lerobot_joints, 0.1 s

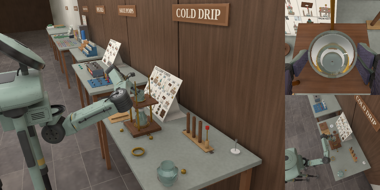R joints 23 108 -78 104 -110 92 82, 778 252 263, 65 -1 -76, 0 -100 0, 85. Torso joints 601. Base. Camera 254 -1136 854, 34 86 -38, 92 -40 -7
{"j1.pos": 22.5, "j2.pos": 107.9, "j3.pos": -78.1, "j4.pos": 104.2, "j5.pos": -109.9, "j6.pos": 91.9, "j7.pos": 81.9, "grip.pos": 71, "t1.pos": 600.9, "forward.pos": 0.0, "left.pos": 0.0, "turn_left.pos": 0.0}

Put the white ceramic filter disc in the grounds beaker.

{"j1.pos": 22.9, "j2.pos": 109.9, "j3.pos": -75.3, "j4.pos": 105.6, "j5.pos": -107.1, "j6.pos": 94.4, "j7.pos": 82.6, "grip.pos": 71, "t1.pos": 601.0, "forward.pos": 0.0, "left.pos": 0.1, "turn_left.pos": 0.0}
